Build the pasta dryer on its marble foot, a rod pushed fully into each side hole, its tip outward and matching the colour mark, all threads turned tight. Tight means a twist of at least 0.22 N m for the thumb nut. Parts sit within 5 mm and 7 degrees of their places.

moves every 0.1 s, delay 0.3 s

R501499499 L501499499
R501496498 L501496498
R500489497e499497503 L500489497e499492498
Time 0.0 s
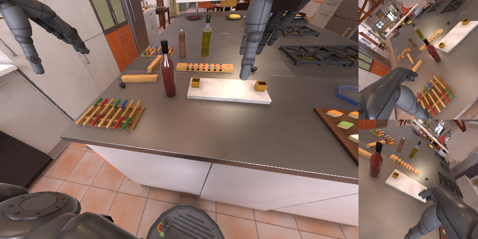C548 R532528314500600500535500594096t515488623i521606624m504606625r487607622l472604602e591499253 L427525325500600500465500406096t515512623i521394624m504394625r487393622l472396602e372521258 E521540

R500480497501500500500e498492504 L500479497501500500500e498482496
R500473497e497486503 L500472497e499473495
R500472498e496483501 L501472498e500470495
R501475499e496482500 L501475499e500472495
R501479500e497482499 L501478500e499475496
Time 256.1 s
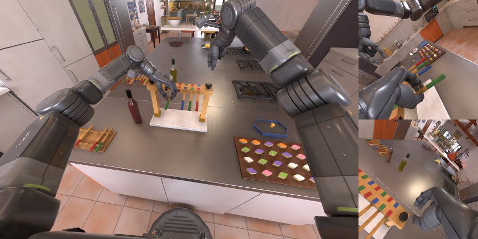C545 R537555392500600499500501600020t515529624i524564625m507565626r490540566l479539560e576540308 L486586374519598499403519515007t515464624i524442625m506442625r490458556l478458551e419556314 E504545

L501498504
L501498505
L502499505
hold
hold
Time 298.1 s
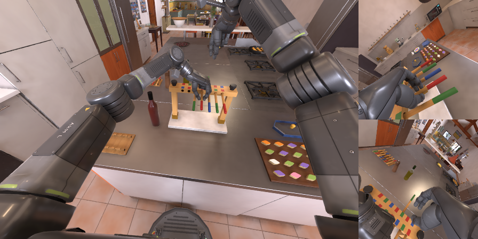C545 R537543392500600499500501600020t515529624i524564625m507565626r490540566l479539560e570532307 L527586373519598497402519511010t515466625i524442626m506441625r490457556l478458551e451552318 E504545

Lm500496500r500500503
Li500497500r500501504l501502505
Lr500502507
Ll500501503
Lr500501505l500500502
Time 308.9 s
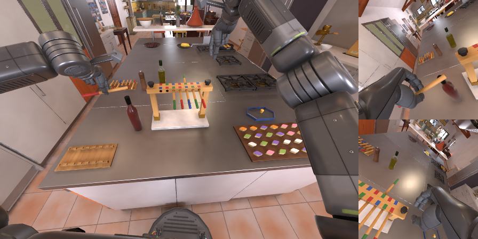C545 R537543393500600499500501600020t515529624i524564625m507565626r490540566l479539560e571532308 L424565355491598517542519411007t515465624i523443625m507442625r490457556l478458551e377530276 E504545

B497514417
B497514417
B497514418
B497514420
B497514421
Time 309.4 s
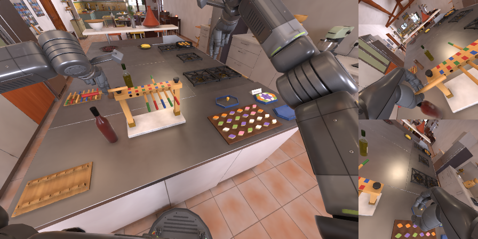C545 R537543393500600499500501600020t515529624i524564625m507565626r490540566l479539560e571532308 L424565355491598517542519411007t515465624i523443625m507442625r490457556l478458551e377530276 E504545

B497513425
B497512429
B498511434
B498510440
B498509448
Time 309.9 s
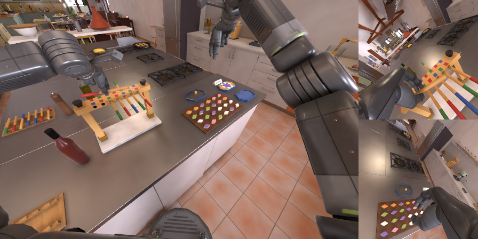C545 R537543393500600499500501600020t515529624i524564625m507565626r490540566l479539560e571532308 L424565355491598517542519411007t515465624i523443625m507442625r490457556l478458551e377530276 E504545

B498508454
B498506462
B498505472
B499503480
B500502489
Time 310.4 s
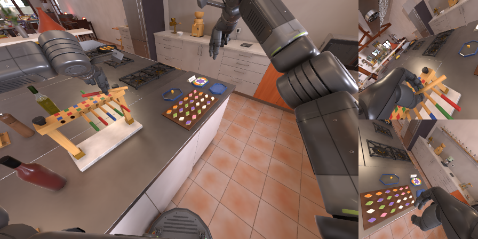C545 R537543393500600499500501600020t515529624i524564625m507565626r490540566l479539560e571532308 L425565355491598517542519411007t515465624i523443625m507442625r490457556l478458551e377530276 E504545

hold
hold
hold
hold
hold
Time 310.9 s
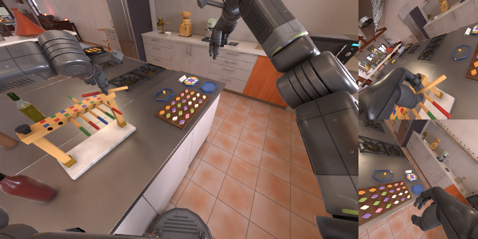C545 R537543393500600499500501600020t515529624i524564625m507565626r490540566l479539560e571532308 L425565355491598517542520411007t515465624i523443625m507442625r490457556l478458551e377530276 E504545

hold
hold
L494495502500503500500
L484491506500507500500
L469485512500512500500
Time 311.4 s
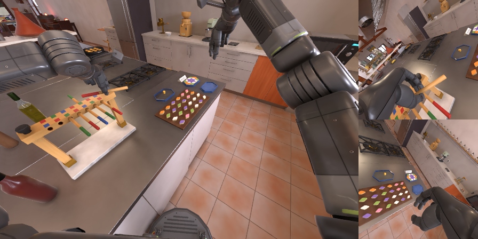C545 R537543393500600499500501600020t515529624i524564625m507565626r490540566l479539560e571532308 L424565355491598518542520411007t515465624i523443625m507442625r490457556l478458551e377530276 E504545

L458481517500517500500
L449481521500520500500
L445484523501521500500
L443490525501522500500e495506491
L443495525501522501500
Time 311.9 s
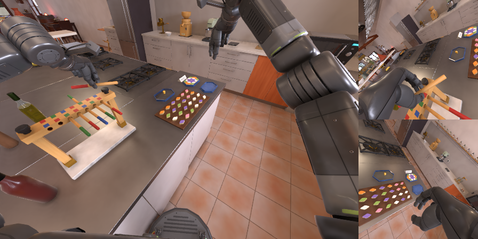C545 R537543393500600500500500600020t515529624i524564625m507565626r490540566l479539560e571532308 L411559361495598518525519405007t515465624i523443625m507442625r490457556l478458551e372535269 E504545

L443497525501521501500
L446500523501521501500
L453509520500521501500
L463521515500522501500
L477538509501521501500
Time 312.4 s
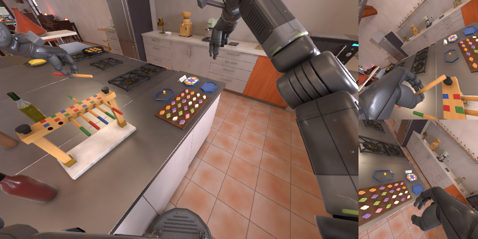C545 R537543393500600500500500600020t515529624i524564625m507565626r490540566l479539560e571532308 L382556374503598519489519402007t515465624i523443625m507442625r490457556l478458551e370538267 E504545

L489549503502520501500
L497551499501516501500
L500545498500511500500
L502532498500505500500
L502519498e500505503
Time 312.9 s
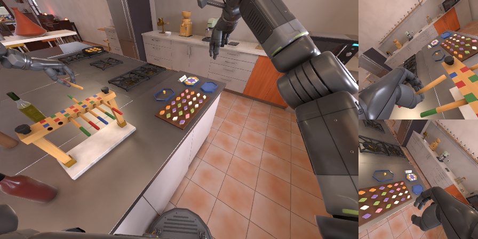C545 R537543393500600499500501600020t515529624i524564625m507565626r490540566l479539560e571532307 L368576379509598517453519414007t515465624i523443625m507442625r490457556l478458551e376545280 E504545

L501507498
hold
hold
hold
hold
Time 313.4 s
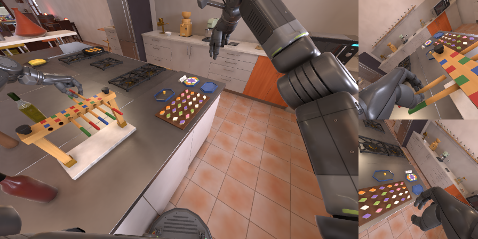C545 R537543393500600500500500600020t515529624i524564625m507565626r490540566l479539560e572532308 L368586380510598517449519416007t515465624i523443625m507442625r490457556l478458551e377548281 E504545

L502498499500501500500
L504499499500502500500
L506499498500502500500
L506499496
L506498495
L506498495
L506498495
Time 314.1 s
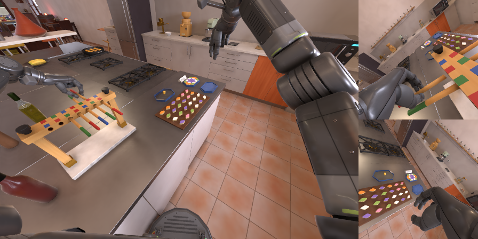C545 R537543393500600499500501600020t515529624i524564625m507565626r490540566l479539560e572532308 L369586380510598516447519417007t515465624i523443625m507442625r490457556l478458551e377549282 E504545

L506498495
L507498495
L507499495
L506499494
L506498494
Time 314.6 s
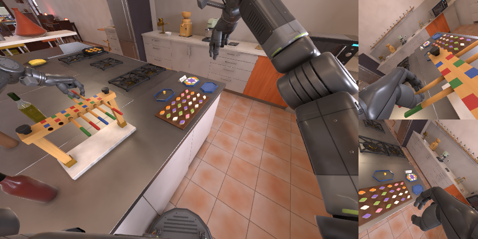C545 R537543393500600499500501600020t515529624i524564625m507565626r490540566l479539560e572532308 L372586378510598516447519417007t515465624i523443625m507442625r490457556l478458551e375549278 E504545

L506498495
L507498495
L507499495
L506498496
hold
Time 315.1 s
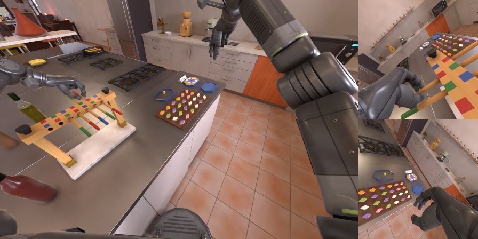C545 R537543393500600499500501600020t515529624i524564625m507565626r490540566l479539560e572532308 L374586376510598516447519417007t515465624i523443625m507442625r490457556l478458551e373549275 E504545

hold
L500499499
hold
hold
hold
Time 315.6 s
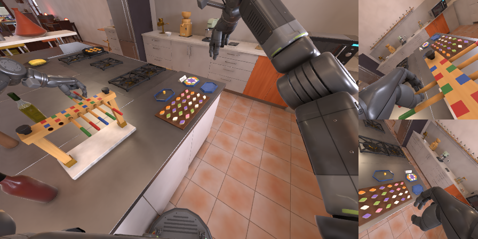C545 R537543393500600499500501600020t515529624i524564625m507565626r490540566l479539560e572532308 L376586375510598516447519417007t515465624i523443625m507442625r490457556l478458551e372549273 E504545

hold
hold
L502498498
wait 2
R497507496501502500500 L501498498t502488496i500505498m499505498
R493517493501504500500 Lt501495498i500502499m499502499
R486533488502508499500 Lt500501500i499500500m501500500
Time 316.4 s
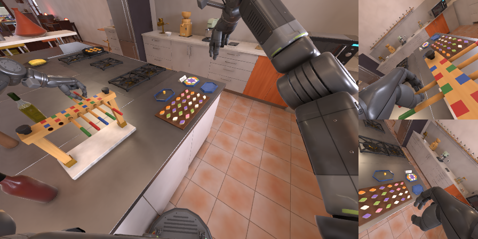C545 R537543393500600499500501600020t515529624i524564625m507565626r490540566l479539560e572532308 L376586375510598516447519417007t515465624i523443625m507442625r490457556l478458551e372549273 E504545

R481544484503511499500 Lt500501500i499499500m501499500
R476553481504513499500 Lt500501500i500498500m500498500
R475555481504514499500 L501497499t500502500i500498500m500497500
R474556481504515499500 L501492498t500504500i500496500m500496500
R473555481504514499500e487527504 L501484498i500496500r500502504l500501504
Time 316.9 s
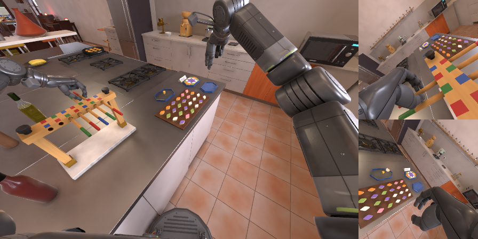C545 R532555389501600502510497599020t515529624i524564625m507565626r490540566l479539560e576541309 L376586375510598516447519417010t515467625i523441626m507441625r490457556l478458551e372549273 E504545

R473556481504514499500 L502471499499500500500r500501503l500501503
R474556481504514499500 L504459499m499499500r500502506l501502505e506483508
R474556481504514499500 L513454495498501502500r500501504l500500503
R475556481504514499500 L525459489496501503500r500500504l500500503
R475553481504514499500 L543474482495500503500r500500502l500500503
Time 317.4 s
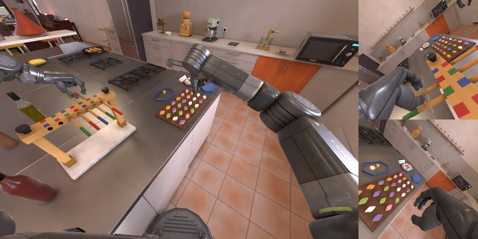C545 R519583380505599509534490593020t515529624i524564625m507565626r490540566l479539560e573557310 L376580375510598516447519417019t515470625i524437625m507437625r490458559l478459553e373547274 E504545

R477549482503513499500e466525497 L556487477495500503500r500500502l500500502
R482537487503510499500 L564496473495500504500r500500502
R489523492502506499500 L566497472495501504500r500500502l501501501
R496511496501503500500 L566499472494501503500r500501501
L563498475495501502500r500501501e503492503
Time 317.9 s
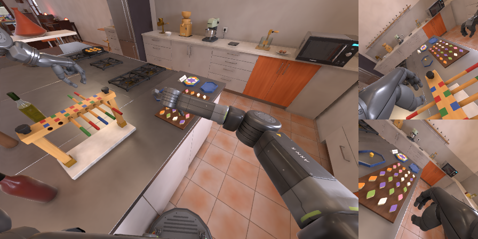C545 R505612371510599514555483582020t515529624i524564625m507565626r490540566l479539560e559572310 L391565369506599509446511417019t515471624i524436625m506436625r490459564l478460558e372541271 E504545

R502499499 L548498481496500502500
L531498487
L514499492498500500500
L505499496
hold
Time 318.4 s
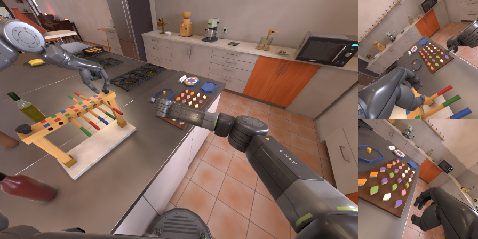C545 R502618370511598515560481578020t515529624i524564625m507565626r490540566l479539560e554576309 L421565357500600501445501417019t515471624i524436625m506436625r490460566l479461559e372538271 E504545

hold
hold
hold
hold
R503499499
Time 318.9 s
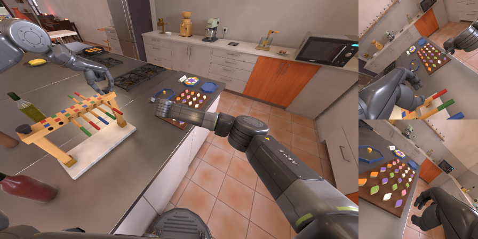C545 R502618370511598515560481578020t515529624i524564625m507565626r490540566l479539560e554576309 L424565355500600499445500417019t515471624i524436625m506436625r490460566l479461559e373537271 E504545

hold
hold
hold
B499500500
B496502500
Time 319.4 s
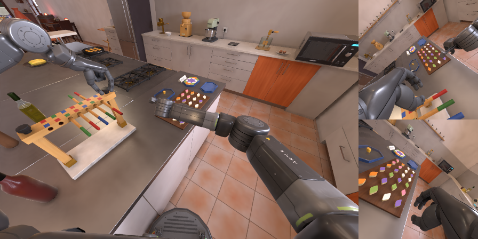C545 R503618370511598515560481578020t515529624i524564625m507565626r490540566l479539560e555576309 L424565355500600499445500417019t515471624i524436625m506436625r490460566l479461559e373537271 E504545

B490506501
B484509501
R499497496 L498498496501500500500 B477512501
B472515502
L501498497 B466518502
B461521503
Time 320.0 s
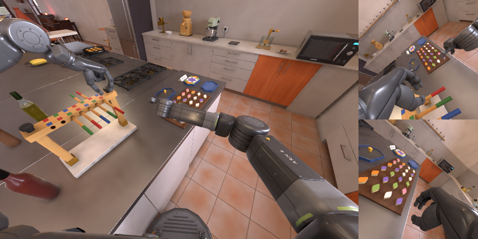C545 R502619369511598515560481578020t515529624i524564625m507565626r490540566l479539560e554576307 L424565355500600499445499417019t515471624i524436625m506436625r490460566l479461559e372538270 E504545

B456524503
B453526503
B449528503
B445530503
B441531504
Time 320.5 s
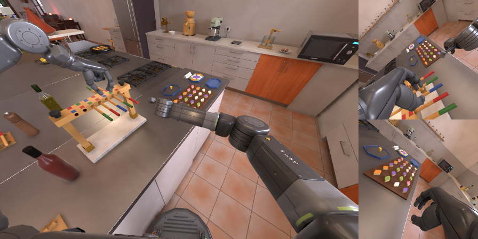C545 R503618369511598515560481578020t515529624i524564625m507565626r490540566l479539560e554576308 L424565355500600500445500417019t515471624i524436625m506436625r490460566l479461559e372538270 E504545

B439532504
B438533504
B437534504
B436535504
B436535504
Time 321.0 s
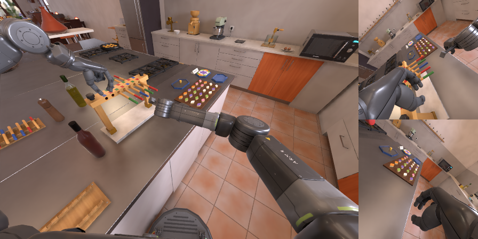C545 R503618369511598515560481578020t515529624i524564625m507565626r490540566l479539560e555576308 L424565355500600500445500417019t515471624i524436625m506436625r490460566l479461559e372538271 E504545

B437534504
B438533504
B438533504
B440533504
B444530503
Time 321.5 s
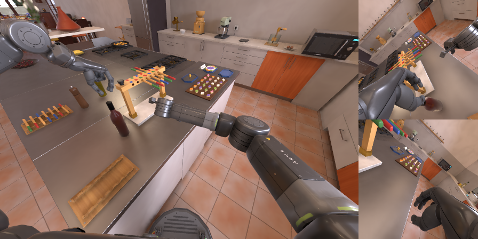C545 R503618370511598515560481578020t515529624i524564625m507565626r490540566l479539560e555576309 L424565355500600500445500417019t515471624i524436625m506436625r490460566l479461559e373538272 E504545

B446529503
B449527503
B454525503
B459523503
B464520502
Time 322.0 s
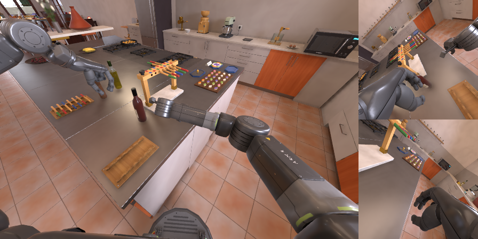C545 R503618370511598515560481578020t515529624i524564625m507565626r490540566l479539560e555576309 L424565356500600500445500417019t515471624i524436625m506436625r490460566l479461559e373538272 E504545

B468517502
B474513502
B480510501
B487508501
B492505500
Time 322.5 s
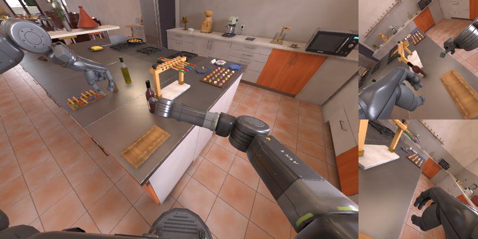C545 R503618370511598516560481578020t515529624i524564625m507565626r490540566l479539560e556576310 L424565356500600500445500417019t515471624i524436625m506436625r490460566l479461559e373538272 E504545

B497503501
B499507501
B499516503
B497526505
B495535508
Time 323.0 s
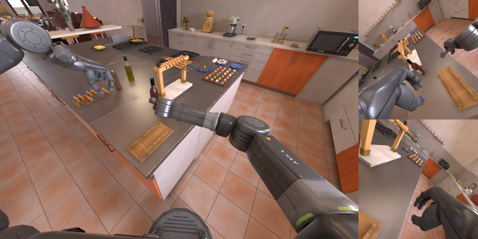C545 R503618370511598515560481578020t515529624i524564625m507565626r490540566l479539560e554576309 L424565356500600500445500417019t515471624i524436625m506436625r490460566l479461559e372538272 E504545

B494543509
B494549510
B493552511
B493553512
B493553512
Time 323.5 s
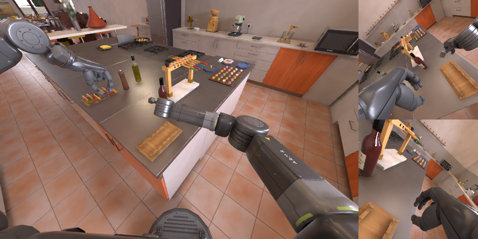C545 R502618369511598515560481578020t515529624i524564625m507565626r490540566l479539560e553576309 L423565355500600500445500417019t515471624i524436625m506436625r490460566l479461559e371538271 E504545

B494552511
B494548510
B494543509
B495536508
B496528506
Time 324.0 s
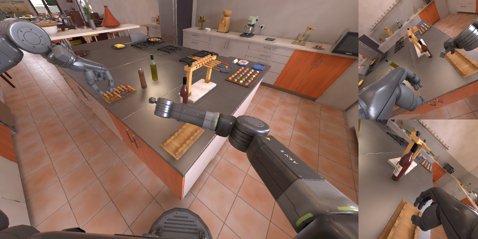C545 R503618370511598515560481578020t515529624i524564625m507565626r490540566l479539560e555576309 L424565355500600500445500417019t515471624i524436625m506436625r490460566l479461559e373538271 E504545

B498519504
B499509502
B501504500
B505505499
B509510499
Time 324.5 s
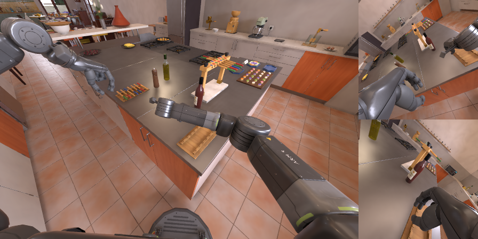C545 R504618370512598515560481578020t515529624i524564625m507565626r490540566l479539560e557576309 L425565355501600500445500417019t515471624i524436625m506436625r490460566l479461559e375537272 E504545

B513516499
B517523498
B522528497
B526532497
B529536497
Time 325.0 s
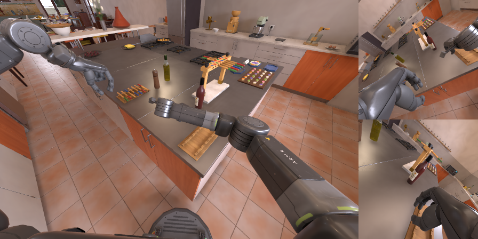C545 R502618370511598515560481578020t515529624i524564625m507565626r490540566l479539560e553576310 L423564356500600500445500417019t515471624i524436625m506436625r490460566l479461559e371538272 E504545

B532540497
B535544496
B538547496
B539549496
B542553496
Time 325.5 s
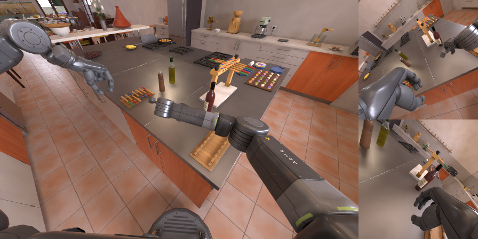C545 R503618370511598515560481578020t515529624i524564625m507565626r490540566l479539560e554576309 L424565356500600500445500417019t515471624i524436625m506436625r490460566l479461559e372538272 E504545

B543554495
B545556495
B546557495
B546557495
B546558495
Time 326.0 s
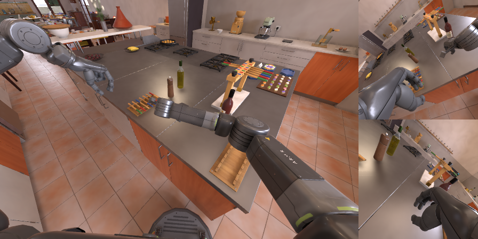C545 R503618370511598515560481578020t515529624i524564625m507565626r490540566l479539560e552576312 L424565356500600500445500417019t515471624i524436625m506436625r490460566l479461559e370538275 E504545

B545557495
B545555495
B543553495
B541552496
B540550496
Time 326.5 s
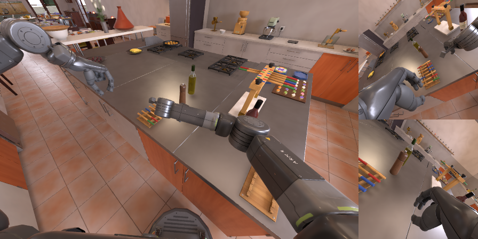C545 R503618370511598515560481578020t515529624i524564625m507565626r490540566l479539560e555576309 L424565355500600500445500417019t515471624i524436625m506436625r490460566l479461559e373538271 E504545

B537546496
B535543496
B531539497
B528535497
B524531497
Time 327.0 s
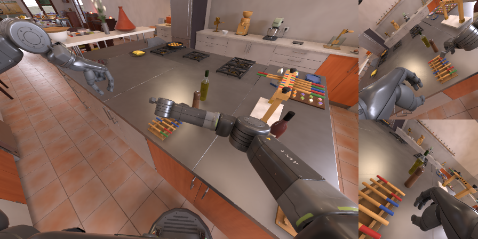C545 R503618369511598515560481578020t515529624i524564625m507565626r490540566l479539560e556576309 L424565355500600500445500417019t515471624i524436625m506436625r490460566l479461559e373538271 E504545

B520526498
B516521499
B513515499
B509510499
hold
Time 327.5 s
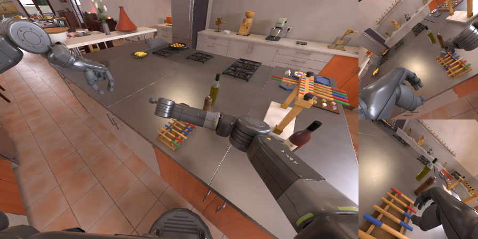C545 R504618369511598515560481578020t515529624i524564625m507565626r490540566l479539560e556576308 L425565355500600500445500417019t515471624i524436625m506436625r490460566l479461559e373537271 E504545

hold
hold
hold
hold
hold
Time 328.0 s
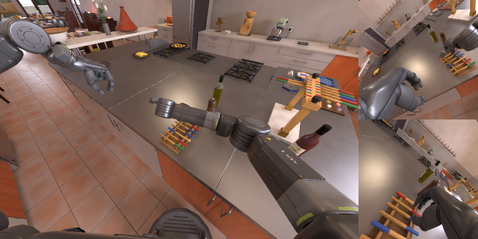C545 R504618369511598515560481578020t515529624i524564625m507565626r490540566l479539560e556576308 L425565355500600500445500417019t515471624i524436625m506436625r490460566l479461559e373537271 E504545

hold
hold
hold
hold
hold
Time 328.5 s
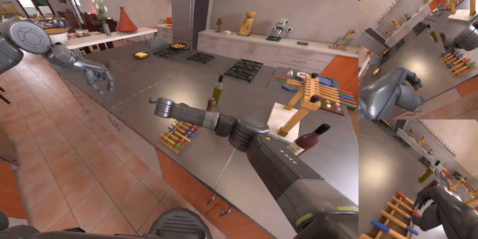C545 R503618370511598515560481578020t515529624i524564625m507565626r490540566l479539560e555576309 L424565355500600500445500417019t515471624i524436625m506436625r490460566l479461559e373538271 E504545

R501506499
R500514498
R500526497
R501532497
R501529497
